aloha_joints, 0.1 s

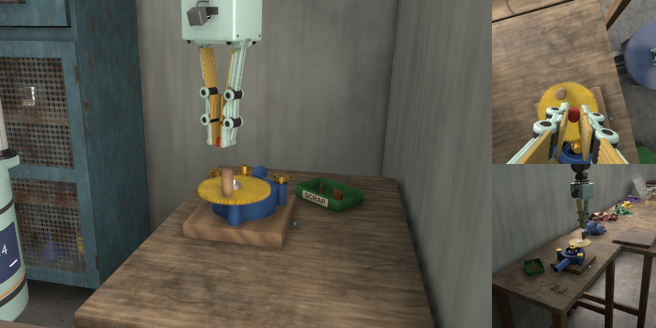R joints -3 19 115 -1 46 116, 652 27 220, -1 -1 -100, -92 39 0, 18. Torso joints 30. Base. Camera 877 -734 407, -22 93 -30, 97 23 1
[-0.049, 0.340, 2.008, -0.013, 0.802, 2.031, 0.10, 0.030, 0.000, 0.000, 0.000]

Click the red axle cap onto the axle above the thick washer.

[-0.065, 0.382, 2.007, 0.002, 0.753, 2.036, 0.00, 0.030, 0.000, 0.000, 0.000]
